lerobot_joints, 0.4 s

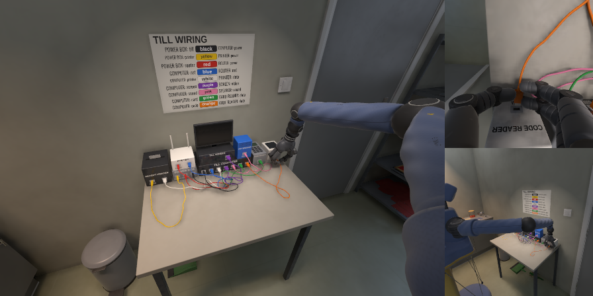R joints 99 56 -116 71 -62 14 17, 890 -620 836, 17 11 -98, -2 99 11, 6, tips 0 -16 159, 15 10 161, -15 15 161. Torso joints 665. Base. Head -17 32. Camera 142 -35 1502, 81 -24 -54, -29 -96 0
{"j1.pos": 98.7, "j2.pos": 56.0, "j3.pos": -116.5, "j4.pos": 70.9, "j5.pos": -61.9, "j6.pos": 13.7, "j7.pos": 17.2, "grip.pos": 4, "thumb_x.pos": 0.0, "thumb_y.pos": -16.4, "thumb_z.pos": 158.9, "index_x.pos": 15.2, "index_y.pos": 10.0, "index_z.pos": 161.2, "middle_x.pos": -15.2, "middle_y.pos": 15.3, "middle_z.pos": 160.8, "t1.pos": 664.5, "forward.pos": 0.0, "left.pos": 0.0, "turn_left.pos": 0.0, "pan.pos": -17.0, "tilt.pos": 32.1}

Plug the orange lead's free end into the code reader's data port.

{"j1.pos": 99.2, "j2.pos": 54.2, "j3.pos": -117.9, "j4.pos": 69.4, "j5.pos": -61.3, "j6.pos": 13.1, "j7.pos": 18.3, "grip.pos": 0, "thumb_x.pos": 0.0, "thumb_y.pos": -2.4, "thumb_z.pos": 149.9, "index_x.pos": 15.2, "index_y.pos": -2.9, "index_z.pos": 153.2, "middle_x.pos": -15.2, "middle_y.pos": 2.3, "middle_z.pos": 153.8, "t1.pos": 664.0, "forward.pos": 0.0, "left.pos": 0.0, "turn_left.pos": 0.0, "pan.pos": -16.9, "tilt.pos": 32.1}
